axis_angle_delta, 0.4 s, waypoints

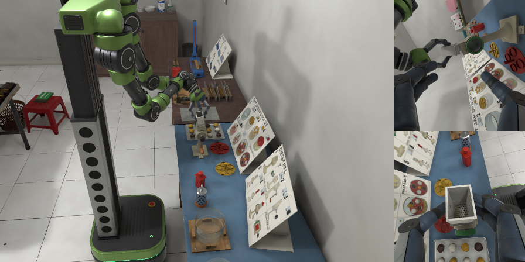R 460 65 1038, 9 -64 -77, -99 2 -13, 33, tips 0 -24 144, 12 26 146, -12 26 146. L 470 279 989, 2 -100 0, 43 1 -90, 74, tips 0 46 145, 12 -45 147, -12 -45 146. Base. Camera 256 -1361 1961, 11 81 -58, 99 -11 3

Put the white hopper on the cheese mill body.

right position: 0.7 0.6 -0.7; rotation: -0.61 0.79 -0.03 9.9; gripper: 1.8; thumb: 0.0 3.0 -1.4; index: 0.0 -2.8 -1.1; middle: 0.0 -2.8 -1.0
left position: 0.0 0.0 0.0; gripper: 7.4; thumb: 0.0 0.0 0.0; index: 0.0 0.0 0.0; middle: 0.0 0.0 0.0
base: 0.0 0.0 0.0
